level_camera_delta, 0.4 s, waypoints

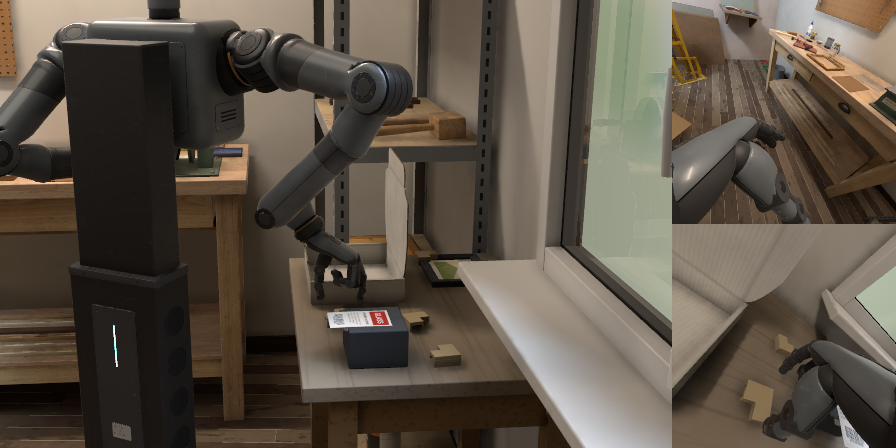R 8 630 1707, -1 100 -7, 99 0 -13, 42, tips 17 6 124, 27 86 126, 6 43 75, -13 40 67. L -508 510 2172, 32 68 66, 94 -30 -15, 96, tips 17 13 122, 29 -106 123, 6 -107 125, -18 -107 121. Base. Camera 699, 0 27 96, 100 0 0

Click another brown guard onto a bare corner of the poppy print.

R503524518499500499485t500512500i499491500m500500500r500500500 L500500500 B500500500
